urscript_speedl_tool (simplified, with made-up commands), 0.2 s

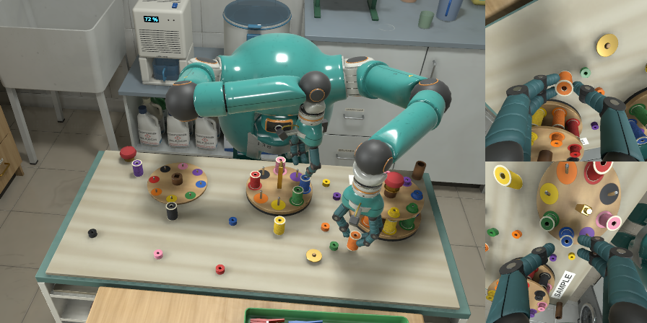R 166 804 915, 0 100 0, -35 0 94, 34, tips 0 -26 145, 12 25 146, -12 25 146. L 267 847 721, 0 100 -1, -88 0 48, 19, tips 0 17 145, 12 -17 146, -12 -20 146. Base. Camera 920, 1 65 76, 100 -1 0

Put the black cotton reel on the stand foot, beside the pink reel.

right: speedl(in_tool([0.127, 0.011, -0.137, 0.00, 0.00, 0.01]), a=5)
right: rq_move(186)
right: set_thumb([0.000, 0.000, 0.000])
right: set_index([0.000, 0.001, 0.005])
right: set_middle([0.000, 0.000, 0.000])
left: speedl(in_tool([-0.024, 0.164, -0.023, -0.02, -0.02, 0.08]), a=5)
left: rq_move(248)
left: set_thumb([0.000, 0.000, 0.000])
left: set_index([0.000, 0.000, 0.000])
left: set_middle([0.000, 0.000, 0.000])
set_base([0.000, 0.000, 0.00])
